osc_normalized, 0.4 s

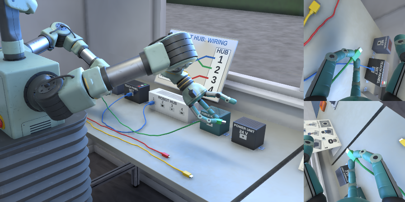R 530 -423 191, 17 -72 -67, -15 66 -74, 69, tips 0 -101 135, 13 -2 144, -14 -1 144. L 542 285 97, 32 66 -68, 29 61 73, 68, tips 0 100 135, 13 0 143, -13 0 144. Base. Camera -387 -1049 692, 65 67 -37, 72 -70 0

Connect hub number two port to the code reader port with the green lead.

[0.259, 0.623, 0.270, 0.016, 0.003, 0.408, 0.00, 0.000, 0.000, 0.000, 0.000, 0.000, 0.000, 0.000, 0.000, 0.000, 0.262, 0.239, 0.079, -0.017, -0.004, -0.400, 0.03, 0.000, 0.000, 0.000, 0.000, 0.000, 0.000, 0.000, 0.000, 0.000, 0.000, 0.000, 0.000]
